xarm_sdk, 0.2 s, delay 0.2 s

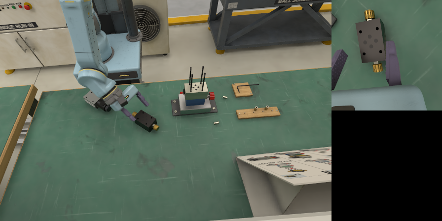R 498 206 74, 43 54 -72, 78 -62 0, 66. Base. Camera 873 330 654, -56 -1 -83, 6 100 -5
arm.set_servo_cartesian([497.6, 205.9, 74.1, -179.8, -43.5, 51.5])
arm.set_gripper_position(778)
base.move(0.0, 0.0, 0.0)

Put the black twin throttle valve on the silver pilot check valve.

arm.set_servo_cartesian([498.0, 204.9, 70.3, -179.6, -43.7, 50.4])
